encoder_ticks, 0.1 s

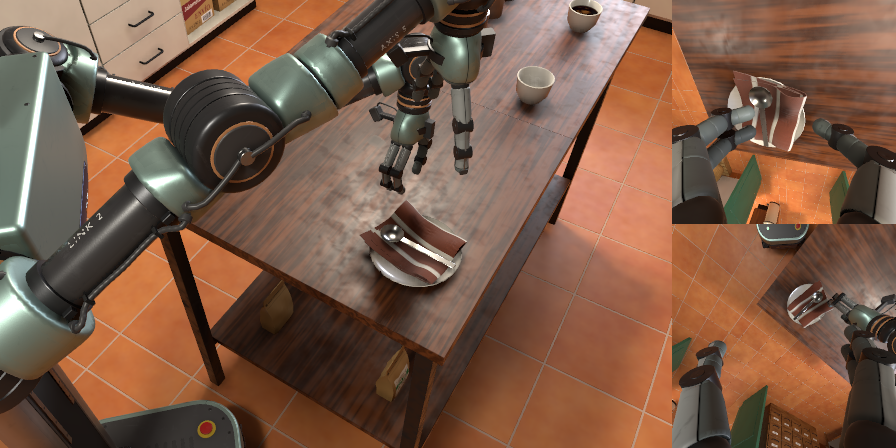R joints 111 -20 4 8 -114 -68, 624 -14 410, 0 0 -100, 0 100 0, 126, tips 0 -75 146, 12 74 147, -12 74 147. L joints 58 -2 52 12 -114 -132, 651 175 115, -8 -21 -97, 73 65 -20, 60, tips 0 39 138, 12 -38 139, -12 -38 138. Torso joints 760. Camera 357 -608 951, 13 64 -76, 98 -21 -1
3316,1815,2090,2139,754,1279,126,0,-75,146,12,74,147,-12,74,147,2710,2030,2638,2188,754,551,60,0,39,138,12,-38,139,-12,-38,138,760

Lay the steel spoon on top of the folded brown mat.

3317,1815,2088,2139,755,1278,126,0,-75,146,12,74,147,-12,74,147,2721,2056,2630,2201,748,534,61,0,39,137,12,-38,138,-12,-38,138,760
